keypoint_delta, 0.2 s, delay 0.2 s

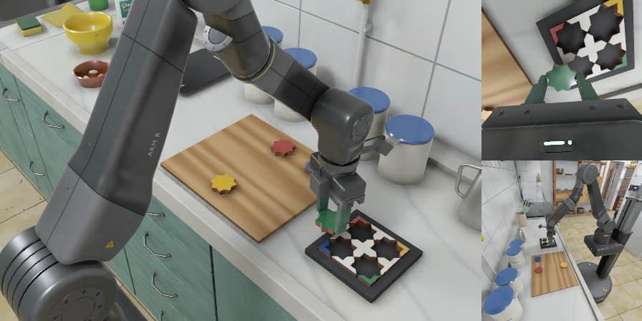R 154 704 690, 0 100 1, 42 1 -91, 52. Base. Camera 773, -1 63 77, 100 2 0

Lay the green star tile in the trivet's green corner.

R552506429510502492491500505 B500500500
